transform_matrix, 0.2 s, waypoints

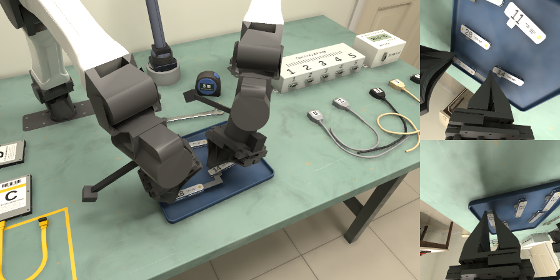R 446 -134 884, -3 42 -91, -100 -4 1, 14. L 408 -29 893, 16 -36 -92, -26 88 -39, 0. Camera 774 -198 1363, -64 30 -71, 41 91 1
right matrix: 0.028 -0.999 -0.027 0.446 -0.906 -0.037 0.422 -0.134 -0.423 0.012 -0.906 0.884; gripper: 0.014
left matrix: -0.952 -0.260 0.160 0.408 -0.302 0.884 -0.356 -0.029 -0.049 -0.388 -0.921 0.893; gripper: 0.000

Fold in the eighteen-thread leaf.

right matrix: 0.033 -0.999 -0.017 0.448 -0.904 -0.037 0.425 -0.134 -0.426 0.001 -0.905 0.896; gripper: 0.004
left matrix: -0.952 -0.260 0.159 0.409 -0.301 0.885 -0.354 -0.027 -0.049 -0.385 -0.922 0.887
